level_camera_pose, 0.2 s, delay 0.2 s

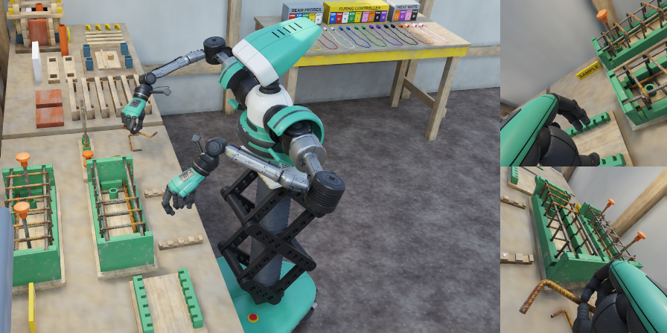R -368 1119 1875, -4 99 -17, -36 -17 -92, 0, tips 18 36 106, 19 54 108, 7 45 63, -10 41 58, -21 39 53. L -132 1010 1288, 0 100 0, 88 0 47, 41, tips 15 -19 125, 24 -74 125, 6 -74 126, -9 -40 65, -21 -39 60. Base. Camera 1284, 4 55 83, 100 -7 0
R408780719496599483464483408000t500500500i500500500m500500500r500500500l500500500 L467752572500600500588500547041t500500500i500500500m500500500r500500500l500500500 B500500500

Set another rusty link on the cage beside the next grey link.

R406777693499598479485480403000t501507497i501493496 L467753572500600500588500547040l500500499
